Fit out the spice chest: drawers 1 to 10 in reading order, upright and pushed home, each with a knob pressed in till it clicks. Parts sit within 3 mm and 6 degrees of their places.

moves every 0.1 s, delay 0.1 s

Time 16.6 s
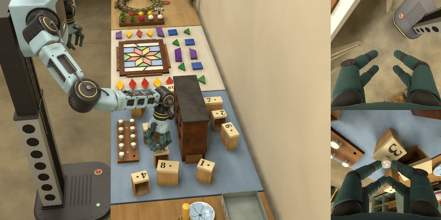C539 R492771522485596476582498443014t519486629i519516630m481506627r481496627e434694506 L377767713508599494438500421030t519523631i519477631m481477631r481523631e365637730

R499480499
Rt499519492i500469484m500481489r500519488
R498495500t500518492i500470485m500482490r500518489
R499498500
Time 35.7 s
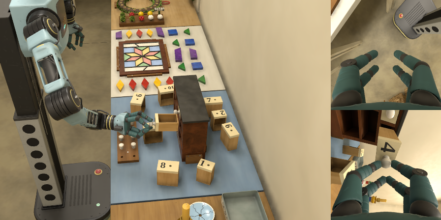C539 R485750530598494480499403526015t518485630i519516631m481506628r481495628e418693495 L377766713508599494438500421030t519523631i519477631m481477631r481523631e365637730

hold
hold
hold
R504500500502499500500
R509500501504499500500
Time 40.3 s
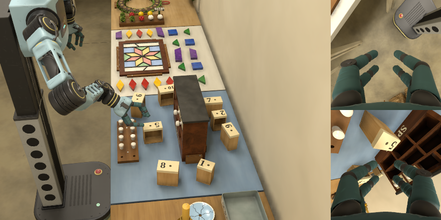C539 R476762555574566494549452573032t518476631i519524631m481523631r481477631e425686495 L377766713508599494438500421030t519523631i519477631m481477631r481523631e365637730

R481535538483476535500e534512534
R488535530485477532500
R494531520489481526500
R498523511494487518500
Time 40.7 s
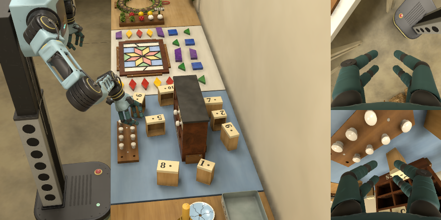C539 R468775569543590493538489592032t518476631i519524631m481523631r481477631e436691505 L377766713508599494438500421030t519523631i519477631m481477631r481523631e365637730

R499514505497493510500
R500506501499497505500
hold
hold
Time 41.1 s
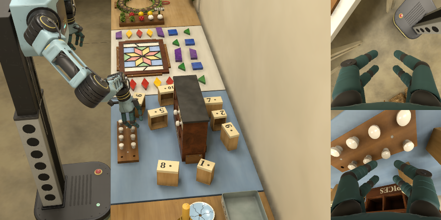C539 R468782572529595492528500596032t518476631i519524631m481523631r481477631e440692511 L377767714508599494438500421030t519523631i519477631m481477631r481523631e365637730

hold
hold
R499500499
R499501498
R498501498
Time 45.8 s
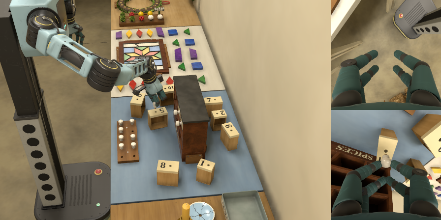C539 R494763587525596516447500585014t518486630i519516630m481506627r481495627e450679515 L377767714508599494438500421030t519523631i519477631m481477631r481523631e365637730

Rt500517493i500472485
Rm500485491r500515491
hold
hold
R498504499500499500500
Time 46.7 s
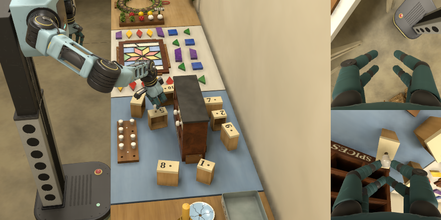C539 R494767587524596517444500583014t518485630i519516630m481506627r481495627e450681516 L377767713508599494438500421030t519523631i519477631m481477631r481523631e365637730

R499509500
R499507499
hold
hold
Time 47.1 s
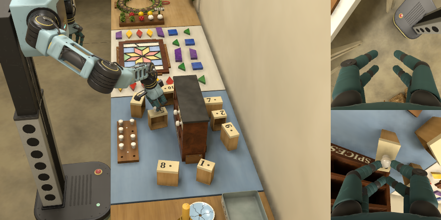C539 R494770587524596517444500583014t518485630i519516630m481506627r481495627e450682517 L377767714508599494438500421030t519523631i519477631m481477631r481523631e365637730

hold
R499503499
R499506499
R499508499
R499510499500500501500
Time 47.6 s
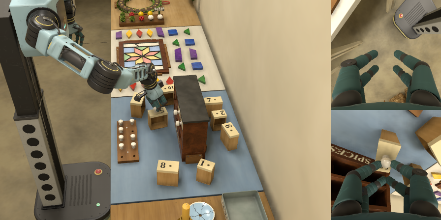C539 R494770587524596517444500583014t518486630i519516630m481506627r481495627e450683518 L377767714508599494438500421030t519523631i519477631m481477631r481523631e365637730

R499511499t500517493i500472485m500484491r500516491
R499512499t500518492i500471484m500483490r500517490
R499511498t501520491i500470484m500482489r500518489
R499509498m500481489r500519488
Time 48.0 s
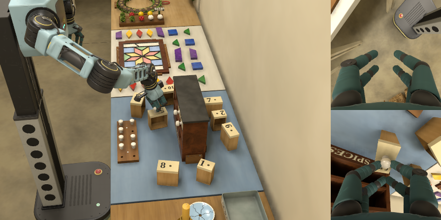C539 R494771588523596516444499583014t518485630i519515630m481506627r481495627e450683518 L377767714508599494438500421030t519523631i519477631m481477631r481523631e365637730

R499503498t501522490i500468482m500480487r500521487
R499496498m500479487r500521486e500495497
R499487498e501491495
R498479499
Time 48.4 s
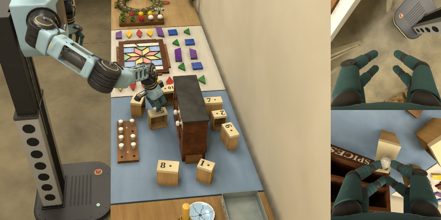C539 R494771587523596516444499583014t519486630i519515630m481506627r481495627e450683518 L377767714508599494438500421030t519523631i519477631m481477631r481523631e365637730

R498479499
Rt499520491i500468482m500481488r500520488
hold
R500499499i500469483m500482489r500518488
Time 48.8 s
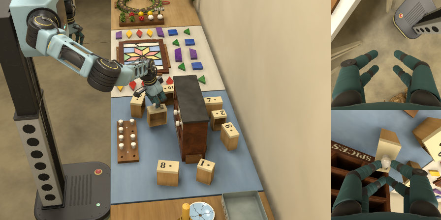C539 R494765587523596517444499583014t519486630i519516630m481506627r481495627e451680516 L377766713508599494438500421030t519523631i519477631m481477631r481523631e365637730

hold
Rt500519492i500470484r500518489
hold
R498498499500499499500
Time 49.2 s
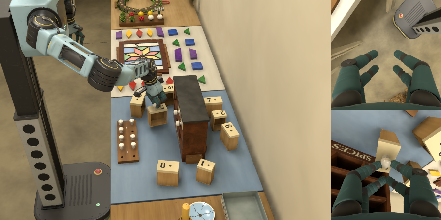C539 R494765587523596517444499583014t518486630i519516630m481506627r481495627e451679516 L377767714508599494438500421030t519523631i519477631m481477631r481523631e365637730

R494493498500495495500t501518492i500471485m500483491r500517490
R489489497498489490500i500472485m500484491r500516490
R481487495495481484500t500517492i500472486m500485491r500515491
R474488494491476478500t500516493i500473487m500485492r500514492
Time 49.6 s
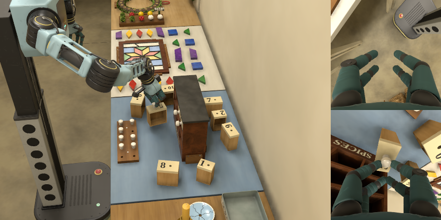C539 R492762587529594517438505578014t519486630i519516630m481506627r481495627e450679514 L377767714508599494438500421030t519523631i519477631m481477631r481523631e365637730

R469491493487471474500m500486492
R467495494484468472500
R470498496481466471500
R475501498480466470500i500474487r500513492
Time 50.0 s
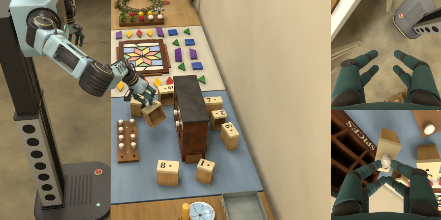C539 R482760585550585517421537549014t519486630i519516630m481506627r481495627e446678508 L377766713508599494438500421030t519523631i519477631m481477631r481523631e365637730

R481502501480466469500
R486504502480468468500t500515494m500487493r500513493
R491506503482471466500e494520505
R495508503484474464500e488527504
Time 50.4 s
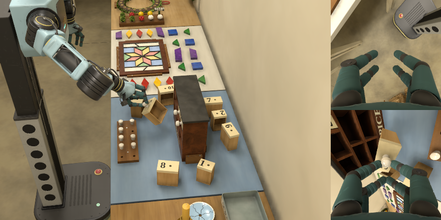C539 R477760585571567523431572505014t519485630i519516630m481506627r481495627e444682508 L377767713508599494438500421030t519523631i519477631m481477631r481523631e365637730

R498509504488479462500e485533507
R500511503491484460500e483538511
R501511502494489462500e484539516
R502511501496493466500i501475488m500488494r500512493
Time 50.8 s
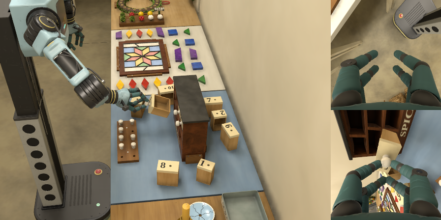C539 R477763587587534534471594480014t519485630i519516630m481506627r481495627e440692510 L377767713508599494438500421030t519523631i519477631m481477631r481523631e365637730

R503508501497497475500
R503505501497499483500t499515494i501475488
Ri501475488
Ri501475488
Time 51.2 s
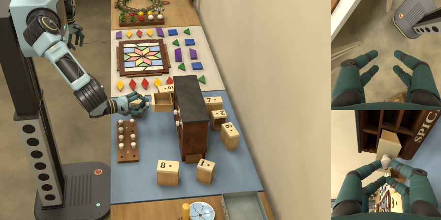C539 R478765587592510537500597475014t519485630i519516630m481506627r481495627e436702517 L377767714508599494438500421030t519523631i519477631m481477631r481523631e365637730

Ri501476488
hold
hold
R504499499500500502500
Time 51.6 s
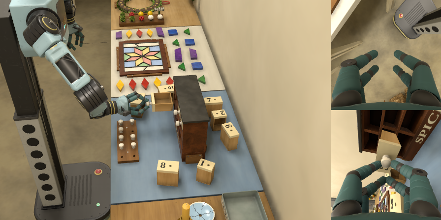C539 R478765587592509537501597475014t518485630i519516630m481506627r481495627e436703518 L377767713508599494438500421030t519523631i519477631m481477631r481523631e365637730

R508498499499500503500
R510498499500500503500
R510499500
R510500500
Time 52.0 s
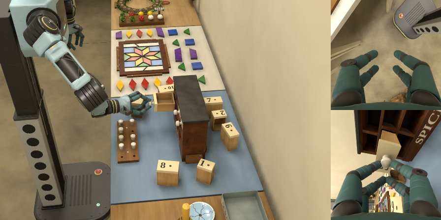C539 R481765588592512537498597474014t518485630i519516630m481506627r481495627e437702517 L377767714508599494438500421030t519523631i519477631m481477631r481523631e365637730

R510500500
R507500500
hold
hold
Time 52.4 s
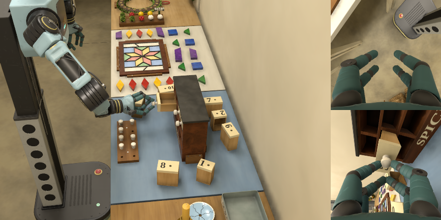C539 R485765588592512537498597475014t518485630i519516630m481506627r481495627e438701517 L377767714508599494438500421030t519523631i519477631m481477631r481523631e365637730

hold
R506500500
R514501501500499499500
R524503502
R531504503500499499500
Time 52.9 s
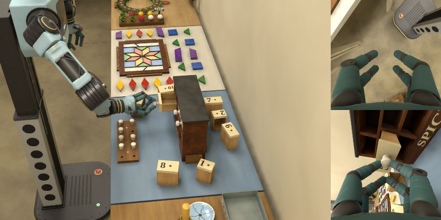C539 R487766588592512537498597474014t518485630i519516630m481506627r481495627e438701518 L377767713508599494438500421030t519523631i519477631m481477631r481523631e365637730

R534503503500499499500
R534501503e510497513
R529500502
R522500501t500511496i500481492m500491496r500509496
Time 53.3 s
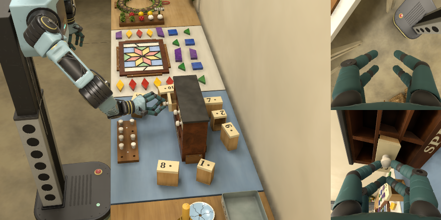C539 R498767590592510539500597475014t518485630i519516630m481506627r481495627e441701522 L377767714508599494438500421030t519523631i519477631m481477631r481523631e365637730

R514500501t500504499i500493498m500497499r500503499
R509499500t500499500i500501500m500501500r500499500
Rt500497500i500503500m500503500r500497500
Rt500495500i500504500m500505500r500495500
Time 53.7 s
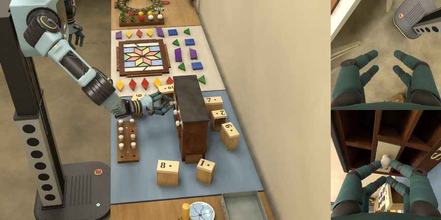C539 R505767590592510539500597474017t518485630i519517631m481507628r481494628e443700524 L377767714508599494438500421030t519523631i519477631m481477631r481523631e365637730

Rt500492500i500507500m500511502r500488502
Rt500495501m500512503r500487503
Ri500502500m500510503r500489503
R498500499m500507501
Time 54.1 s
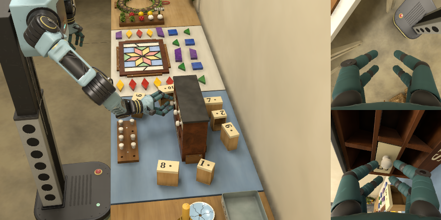C539 R505767590592511538500597474030t518477631i519524631m481516629r481484629e443700524 L377767714508599494438500421030t519523631i519477631m481477631r481523631e365637730

R494500499m500504501r500496501
R488499498t501500500
R481499497
R476498495501500501500
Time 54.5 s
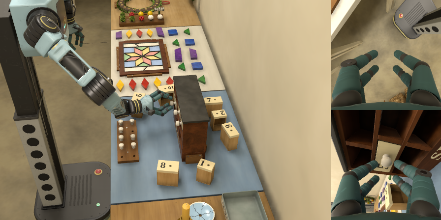C539 R504767590592511538500597475031t518477631i519524631m481523631r481478631e442700524 L377767714508599494438500421030t519523631i519477631m481477631r481523631e365637730

R475496492508501509500
R476493488515502518500
R476492481521506528500e493476464
R475491475523509535500e490470459
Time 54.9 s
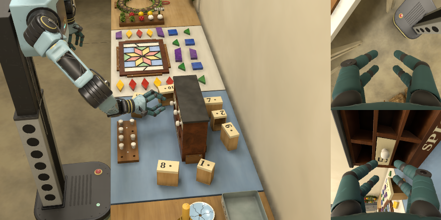C539 R496766588591516538490598482031t519477631i519524631m481523631r481477631e440699518 L377767714508599494438500421030t519523631i519477631m481477631r481523631e365637730

R474493472524513539500e487468459
R474496472523517541500
R474501473521521541500
R474505474519524541500
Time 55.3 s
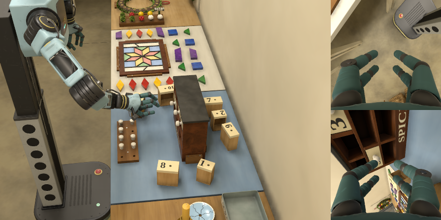C539 R487765579582545534449585512031t519477631i519524631m481523631r481477631e436688504 L377767713508599494438500421030t519523631i519477631m481477631r481523631e365637730

R474510476518527541500
R474515478516530540500
R475520480515532539500
R477524480513534537500e503492499
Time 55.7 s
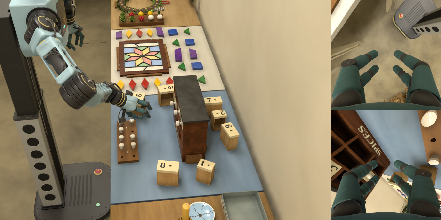C539 R478768570562574525425547547030t519477631i519524631m481523631r481477631e432681497 L377767713508599494438500421030t519523631i519477631m481477631r481523631e365637730

R481526483511534534500
R486526485508532530500
R491523490505524522500
R495518493502517514500
